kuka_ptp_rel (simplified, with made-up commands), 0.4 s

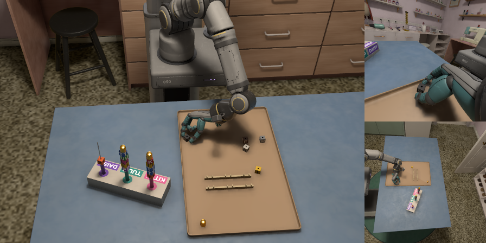R joints -23 44 -1 92 142 -80 15, 464 8 856, 36 -45 -81, -78 -63 0, 13, tips 13 21 105, 13 57 105, 6 36 62. Torso joints 514. Base. Camera 1371 -81 1852, -70 5 -71, 8 100 0

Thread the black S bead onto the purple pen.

GRIP(4.2)
SET_thumb({thumb_x 0.4, thumb_y 6.8, thumb_z 0.1})
SET_index({index_x 0.1, index_y -6.1, index_z 0.1})
